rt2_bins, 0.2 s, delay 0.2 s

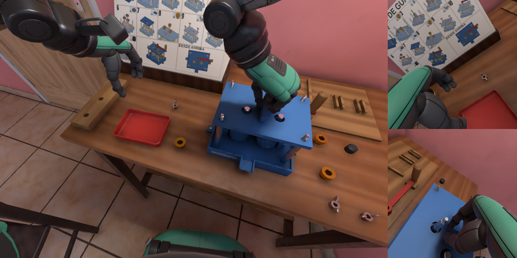R 430 -120 977, 9 -4 -100, -24 -97 2, 0, tips 15 36 124, 16 57 126, 6 45 63, -10 43 56, -22 42 51. L 461 207 992, 0 -1 -100, -99 16 0, 57, tips 15 -10 124, 24 -82 125, 7 -82 125, -10 -41 66, -21 -39 59. Base. Head 6 46. Camera 141 9 1266, 58 8 -81, 11 -99 -2

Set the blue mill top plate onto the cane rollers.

0 128 128 128 128 128 128 237 128 124 128 128 132 128 128 128 129 128 128 128 128 128 128 128 128 128 128 128 128 103 128 128 128 128 128 128 128 128 128 128 128 128 128 128 128 128 128 128 128 128
